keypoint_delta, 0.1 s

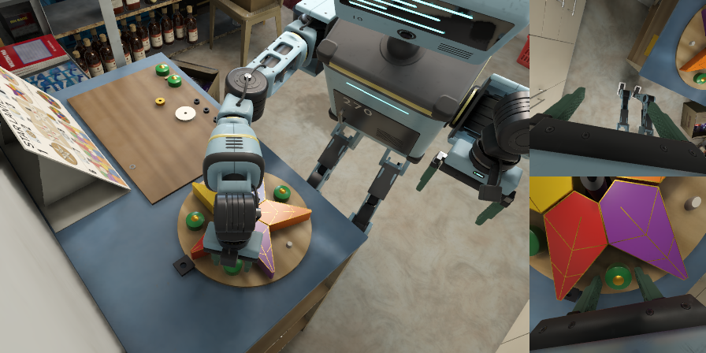R -2 755 337, 0 100 -1, 98 0 -19, 58. L 412 546 388, 0 100 0, -80 0 60, 110. Base. Camera 784, 7 79 61, 100 -9 0

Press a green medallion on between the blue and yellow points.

R500475502 L500500500 B500500500
